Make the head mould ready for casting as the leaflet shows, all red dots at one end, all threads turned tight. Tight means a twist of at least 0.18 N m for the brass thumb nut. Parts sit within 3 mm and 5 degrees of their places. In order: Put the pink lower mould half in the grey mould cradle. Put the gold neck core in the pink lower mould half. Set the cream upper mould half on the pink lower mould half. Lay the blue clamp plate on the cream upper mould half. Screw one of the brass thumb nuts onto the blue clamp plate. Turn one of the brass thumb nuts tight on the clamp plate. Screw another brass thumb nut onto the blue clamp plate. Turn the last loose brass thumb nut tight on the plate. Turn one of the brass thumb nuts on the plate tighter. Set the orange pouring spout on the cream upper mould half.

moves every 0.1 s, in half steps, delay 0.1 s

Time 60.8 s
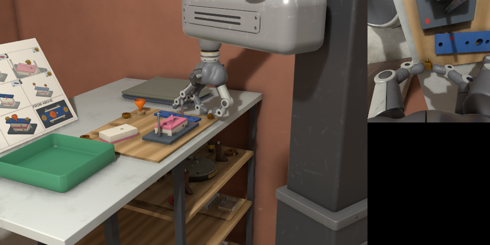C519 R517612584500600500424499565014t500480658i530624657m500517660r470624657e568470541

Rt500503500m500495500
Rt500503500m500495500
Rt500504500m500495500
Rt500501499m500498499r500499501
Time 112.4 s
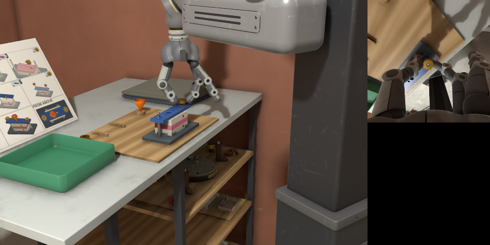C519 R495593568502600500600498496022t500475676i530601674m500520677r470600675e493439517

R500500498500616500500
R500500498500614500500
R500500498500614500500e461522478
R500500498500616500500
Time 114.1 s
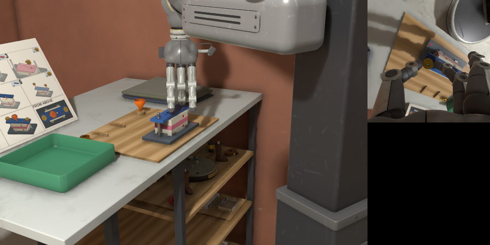C519 R494593567500600498514498401028t500472676i530601674m500523678r470600675e478447509

R502500502500392500500t500497500i500513491m500505500r500514491
R502498502500390500500i500516488r500514491e541474524
R500498500500390500500i500512491r500512492
R500500500500390500500r500512490
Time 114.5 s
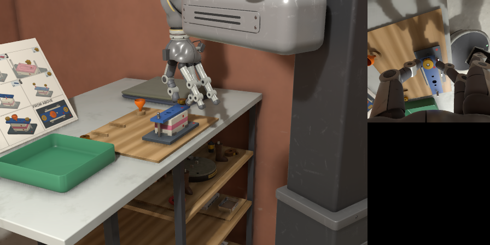C519 R495592568502600499583498444035t500469676i530613667m500528678r470614666e487441514

R500500502500390500500r500510492
R500498502500390500500i500505496
R502500500500390500500i500505495e547482523
R500500500500390500500i500505496r500501499
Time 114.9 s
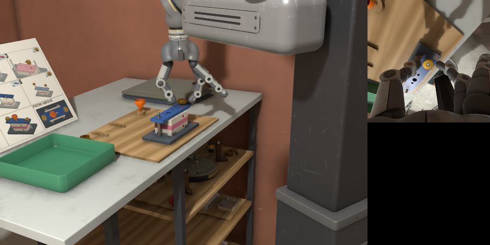C519 R495593568502600501597497526036t500469676i530621661m500528678r470624657e496438519

R500498500500390500500i500505496
R500500500500390500500
R500500500500392500500i500503497
R500500500500392500500
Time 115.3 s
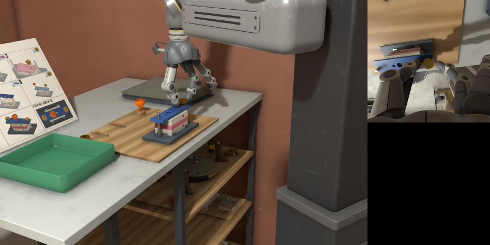C519 R495592568501600503545497589036t500469676i530625657m500528678r470624657e506435523

R498500500500392500500
R500500500500392500500
R500500500500390500500
R500500500500390500500
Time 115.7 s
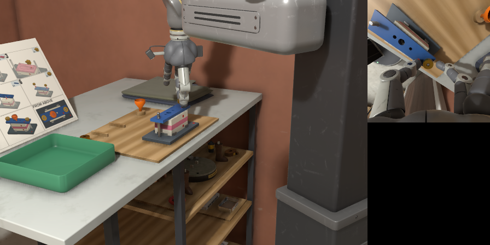C519 R494592568499600503462497593036t500469676i530625657m500528678r470625657e515435527

R500500498500392500500
R500500498500392500500
R500500500500390498500
R500500500500390498500
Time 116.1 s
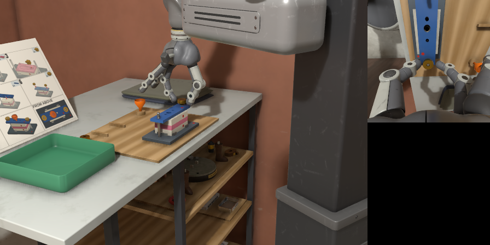C519 R494592568498600502406497533036t500469676i530625657m500528678r470625657e526436531

R500500500500392500500
R502500500500392500500
R502500500500392500500
R500500500500400500500t500504500m500497500
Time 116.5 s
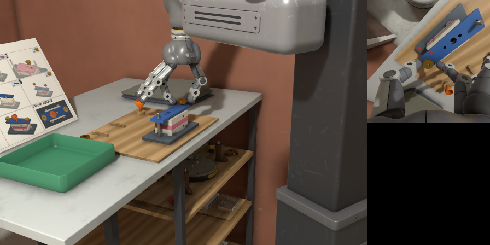C519 R494592568497600500412498452036t500469676i530625657m500528678r470625657e536439534

R500500498500436500500t500506500m500495500
R500500498500478500500
Rt500506500m500495500
Rt500501500m500495500
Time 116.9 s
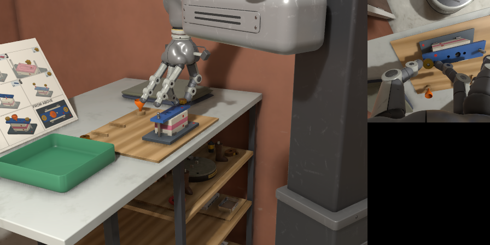C519 R494592568498600499430498429026t500474676i530625657m500523678r470625657e539441535

R498500500500500500500m500495500
Rt500503499m500498500
R500500500t500508498i500496503m500494498r500497503
Rt500511496i500493506m500489495r500493506
Rt500512496i500493506m500487495r500493506
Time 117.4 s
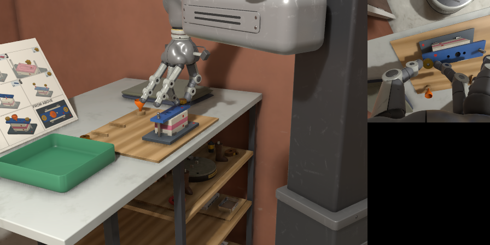C519 R494592568498600499430498429023t500475676i530623658m500521678r470623658e539441535

R500500500500506500500t500512496i500492506m500486495r500492506
R498498500500540500500i500492506r500492506e494496498
R498498500500582500500i500492506r500492506
R498500500500604500500i500492505r500492505
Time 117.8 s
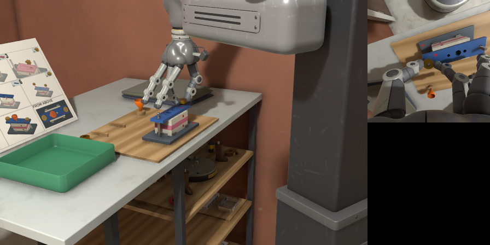C519 R494593568498600500416498446021t500476676i530613666m500521678r470613666e536440534

R498500500500610500500i500492505r500492505
R498500500500612502500i500492505r500493504
R498500500500614502500i500492505r500493504
R498498502500616500500i500492504r500494503
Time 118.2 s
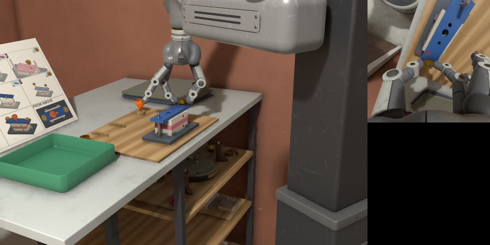C519 R494593568497600502404497527021t500476676i530604672m500521678r470604672e527436531

R500500502498616500500
R500500502500614500500r500496502
R500498502500614500500i500497501r500496502
R500500502500616500500
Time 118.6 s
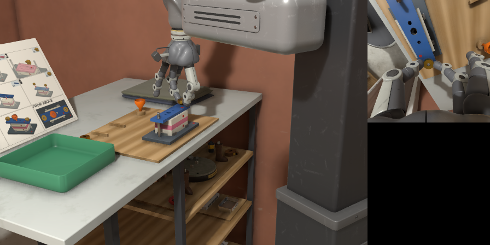C519 R494593568499600503460497591021t500476676i530597675m500521678r470599675e515435527

R500500502500616500500
R502500502500616500500
R502500502500614500500r500498500
R502500500500616500500
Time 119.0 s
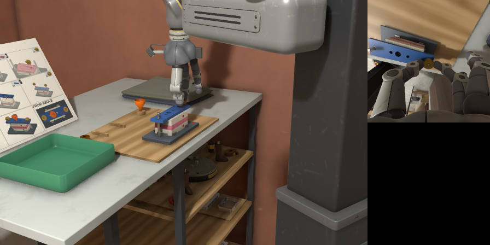C519 R495593568501600502546498589021t500476676i530595676m500521678r470596676e505436523

R502500500502616500500
R502500500500614500500
R504500500500614500500
R502500498500616500500
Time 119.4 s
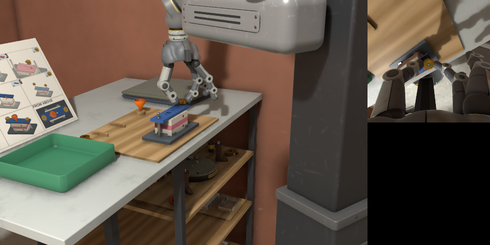C519 R495593568502600501598498521021t500476676i530595676m500521678r470594676e495438518

R502500498500616500500e457518479
R502500498500614500500
R502500498500616500500
R502500498498616500500
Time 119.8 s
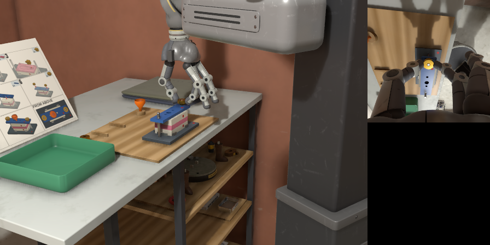C519 R495593568501600499578498437021t500476676i530595676m500521678r470594676e485442513

R502500498498616500500
R500500498500614500500e463526476
R500500498500614500500
R500500498500584500500
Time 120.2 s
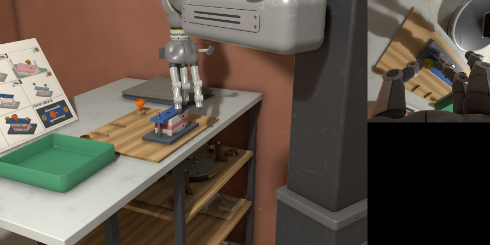C519 R495593568499600498500498400021t500476676i530595676m500521678r470594676e476449508

R500500498500536500500
R500500498500508500500
hold
Rt500510497
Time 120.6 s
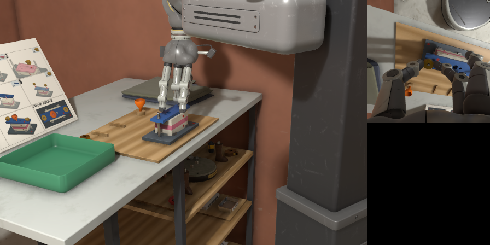C519 R494593568499600498472498404021t500476676i530595676m500521678r470594676e475450506

Rt500505499m500493498
R500500498500496500500t500499500m500501500
R500498498t500499500m500502500
R500498498500500500500t500498500m500503500
R500498500500472500500t500497500m500504500
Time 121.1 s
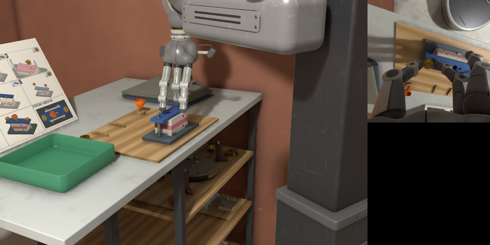C519 R494593568499600498473498404025t500474676i530595676m500522678r470594676e475450506

R502500500500422498500t500495499i500510495m500505500r500510495
R502500500500392498500i500519489m500504500r500520489
R502500500500386500500i500520488m500503500
R500498500500386500500t500499500i500518488r500515490e546470527
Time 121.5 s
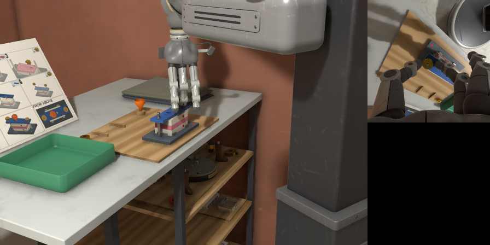C519 R495593568501600498533498406034t500470676i530608669m500527678r470608669e481445510

R500498502500386500500i500511492r500511492
R500498502500384500500i500508494r500509493
R500500500500386500500r500507495
R500500500500386500500i500503498
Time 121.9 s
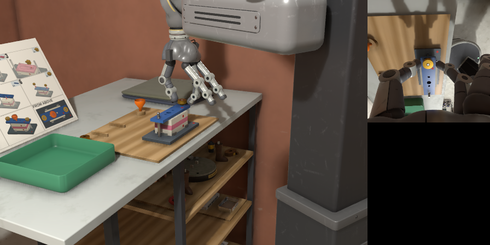C519 R495592568502600500594498466036t500469676i530623659m500528678r470622659e491439516

R500500500500386500500
R500500500500388500500
R500498500500388500500i500502498
R500500500500386498500
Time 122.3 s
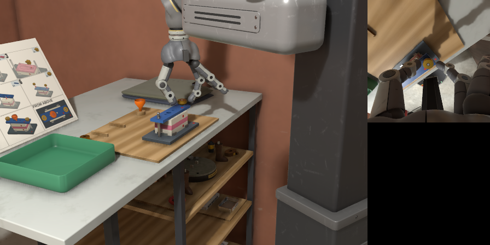C519 R495592568502600502586497550036t500469676i530623659m500528678r470625657e500436521

R500500500500386498500
R500500502498388500500
R500498502498388500500
R500500500500386500500
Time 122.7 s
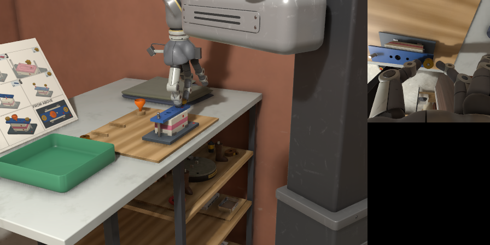C519 R495592568501600503516497599036t500469676i530623659m500528678r470624657e510435525

R500500498500386500500
R500500498500386500500
R500500500500386500500
R500500500500386500500
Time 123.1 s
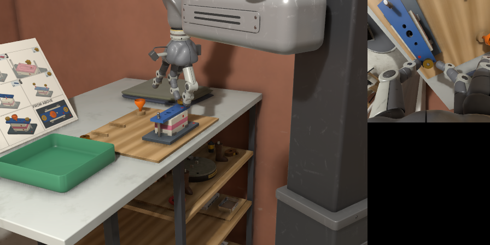C519 R494592568498600503434497575036t500469676i530623659m500528678r470624657e521435529

R500500500500386500500e557512521
R500500498500386500500
R500500500500388498500
R500500500500388498500
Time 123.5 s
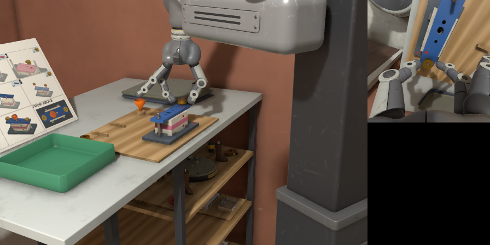C519 R494592568497600501400497497036t500469676i530623659m500528678r470624657e532438533

R500500500500390500500
R502500500500416500500t500505500i500502498m500495500
R502500500500460500500
Rt500505500m500495500
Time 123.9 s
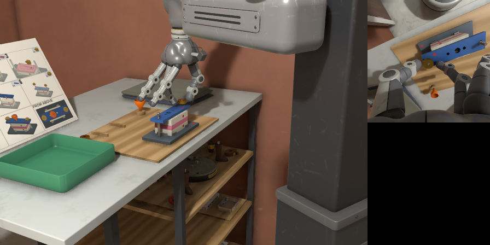C519 R494592568498600499426498433032t500471676i530623659m500526678r470624657e539441535

Rt500505500m500495500
Rt500505500m500495500
Rt500499500m500495500
Rt500502499m500497499
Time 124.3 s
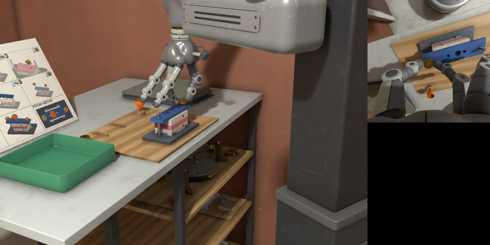C519 R494592568498600499427498432023t500474676i530622659m500521679r470624657e539440535

Rt500505498i500500499m500492497r500498502
Rt500510497i500496503m500487495r500493506
Rt500511497i500493506m500486495r500492507
R500500500500524500500i500493505r500492507
R500500500500566500500i500495504m500486495r500492506
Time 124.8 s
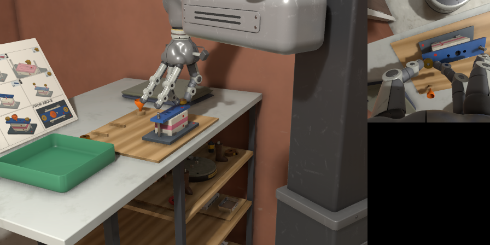C519 R494592568498600499425498434021t500476676i530614666m500520678r470618663e538440535

R500500500500598500500i500496503r500492506
R498500500500608500500i500494504r500493505
R498500500500610502500i500497502r500495504
R500500500500614502500r500498501
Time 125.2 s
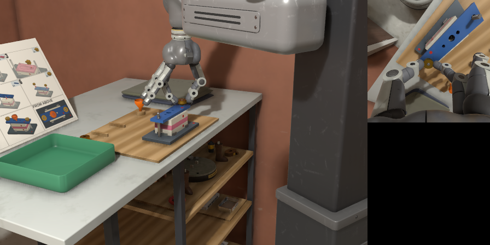C519 R494592568498600501400498501021t500476676i530608670m500520678r470609669e529437532

R500500500500614500500i500499501
R500500500500616500500
R500500500500616500500i500499500r500503498
R500500502500614500500
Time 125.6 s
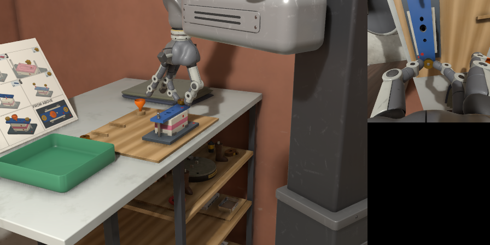C519 R494592568499600503438497578021t500476676i530606671m500520678r470604673e518435528

R500500502500614500500
R500500500500616502500
R502500500500616502500
R502500500500614500500e459504482
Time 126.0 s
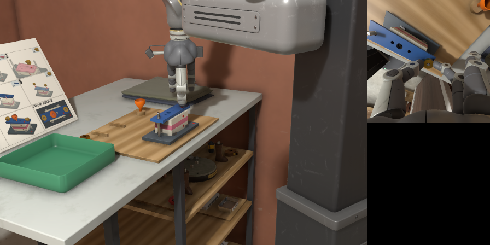C519 R495593568500600503521497598021t500476676i530601675m500520678r470604673e508435524

R500500500500614500500
R502500500500616500500
R502500500500616500500
R502500500500614500500
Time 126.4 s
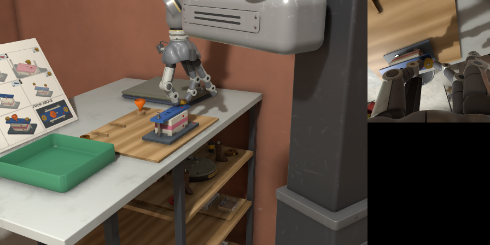C519 R495593568502600501589498545021t500476676i530601675m500520678r470604673e498437520

R502500498500614500500
R502500498500616500500
R502500498500616498500
R500502498500614498500e457522477
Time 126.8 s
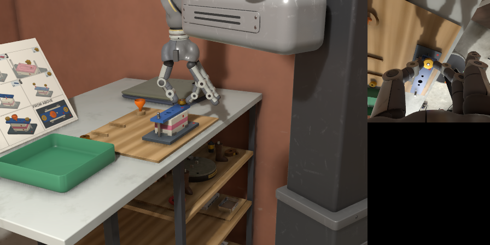C519 R495593568502600499591498459021t500476676i530601675m500520678r470604673e487441514

R500502498500614500500
R502500498500616500500
R500500498500614500500
R500502498500614500500
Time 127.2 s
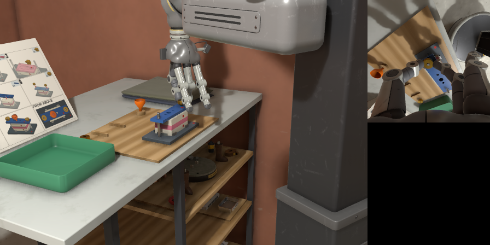C519 R495593568500600498526498403021t500476676i530601675m500520678r470604673e479446509

R500500500500600500500
R500500500500556500500
R500502498500516500500
hold
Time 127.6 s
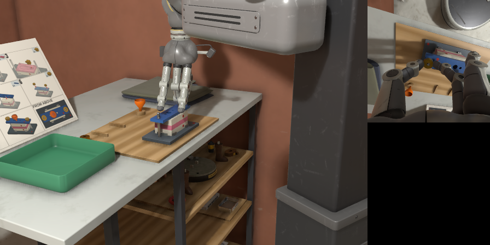C519 R494593568499600498468498405021t500476676i530601675m500520678r470604673e474450506

hold
Rt500506498i500505497m500491497r500502499
Rt500502499i500501499m500498499r500501500
Rt500499500i500501500m500501500
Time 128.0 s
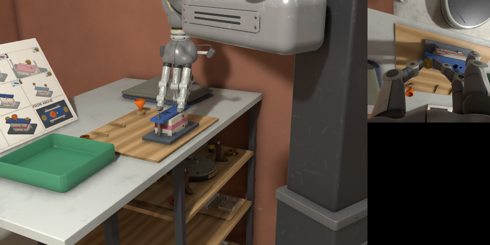C519 R494593568499600498469498405022t500475676i530601675m500520678r470605672e474450506

R500500500500494500500t500498500m500502500
R502502500498456500500t500497500i500502499m500504500
R502502500498416500500t500495500i500504498m500506500r500503498
R500502500498398500500t500494500i500513492m500506500r500511492
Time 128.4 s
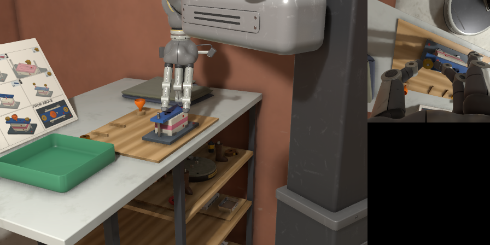C519 R495593567500600497501497400029t500472676i530602674m500524678r470604673e477448508

R500500502498394498500i500513491r500510493
R500498502500394498500t500499500i500517487r500516488
R500500500498396500500m500501500
R500500500498396498500i500510492r500508494e537478522
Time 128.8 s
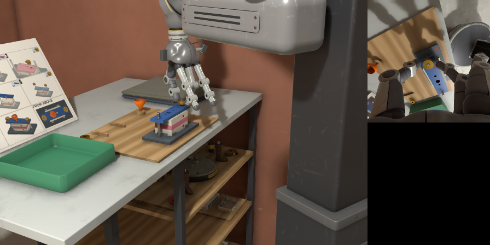C519 R495593568503600497573496432037t500468676i530615665m500528678r470618663e484444513

R500500500500402498500t500505500i500510492m500496500r500507494
R500498500500440500500t500506500m500495500
Rt500506500m500495500
R500500500500498500500t500506500m500495500
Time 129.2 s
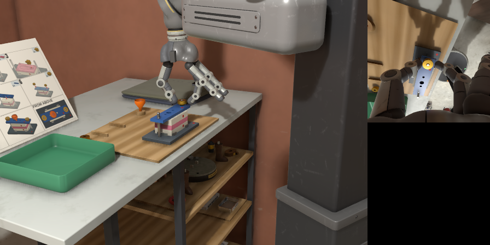C519 R495593568505600499596495473028t500473676i530624658m500524678r470624658e489441515

Rt500501500m500495500
Rm500495500
Rt500503499m500499499
Rt500510497i500498502m500490496r500498501
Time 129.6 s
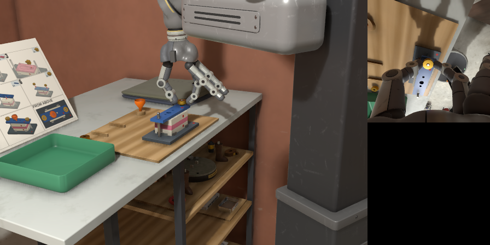C519 R495593568505600499596495473024t500474676i530625657m500521678r470624657e489441515

Rt500518494i500494505m500480491r500495505
Rt500521492i500493506m500473488r500493506
R502498500500508500500i500492506r500492506
R502498500500548500500t500520492i500492506m500473488r500492506
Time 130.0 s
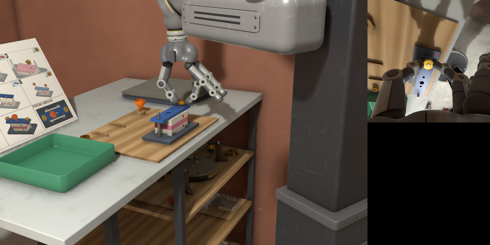C519 R495593568505600499596495471020t500476676i530618663m500519677r470617663e489441515

R502500498500592500500i500492506r500492506
R502500498500612500500i500492505r500492505
R500498498500614500500i500492505r500492505
R500500498500614500500i500492505r500492505
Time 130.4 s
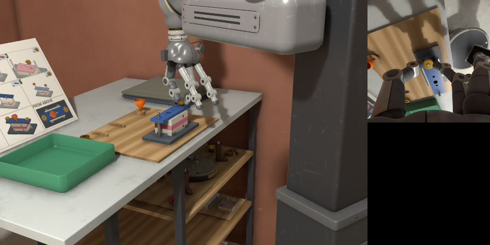C519 R495593568502600496549495413020t500476676i530607670m500519677r470607670e481446511

R500500498500614500500i500492505r500492505
R500498498500614500500
R500498500500606502500
R500498500500566502500
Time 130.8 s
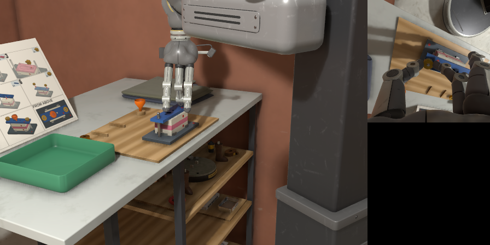C519 R494593568498600496468495406020t500476676i530600674m500519677r470600675e474452507

R500498498500524500500
hold
hold
Rt500515495m500480492
Rt500505499m500493498
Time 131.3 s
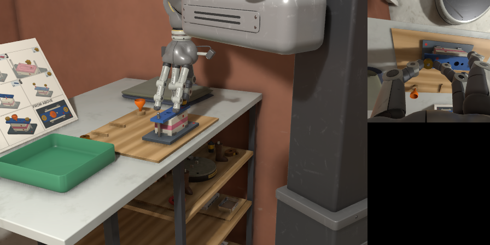C519 R494593568498600496458495409020t500476676i530600675m500520677r470599675e473453506

Rt500499500m500501500
Rt500498500m500502500
R500500500t500498500m500502500
Rt500499499
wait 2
Rt500497500i500502499m500504500r500502499
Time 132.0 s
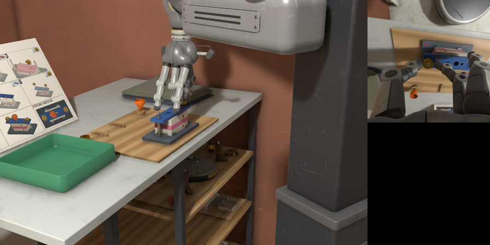C519 R494593568498600496458495409026t500473676i530600675m500522678r470599675e473452506

Ri500513492r500513492
R500496500t500497500i500514491m500505500r500518488
R500490500500494500500i500514491r500517488
R500482500500488500500i500512491r500512490
